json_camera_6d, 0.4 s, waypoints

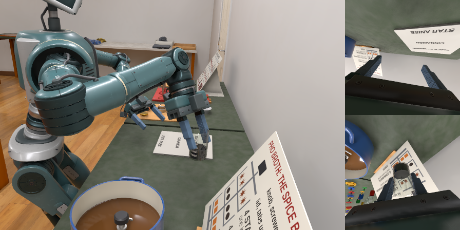R 67 66 666, 30 95 0, 71 -22 67, 45. L -80 28 1084, 67 68 -30, 61 -26 75, 108. Base. Camera 531, 4 -93 -36
{"right": {"position": [0.067, 0.066, 0.666], "rotation": [-0.636, 0.203, 0.745, 0.711, -0.221, 0.667], "gripper": 0.045}, "left": {"position": [-0.080, 0.028, 1.084], "rotation": [-0.431, 0.683, 0.590, 0.607, -0.265, 0.750], "gripper": 0.108}, "base": [0.000, 0.000, 0.000]}

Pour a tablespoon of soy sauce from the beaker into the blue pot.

{"right": {"position": [0.129, 0.079, 0.716], "rotation": [-0.533, 0.172, 0.828, 0.812, -0.170, 0.558], "gripper": 0.038}, "left": {"position": [-0.080, 0.028, 1.084], "rotation": [-0.431, 0.683, 0.590, 0.607, -0.264, 0.749], "gripper": 0.108}, "base": [0.000, 0.000, 0.000]}
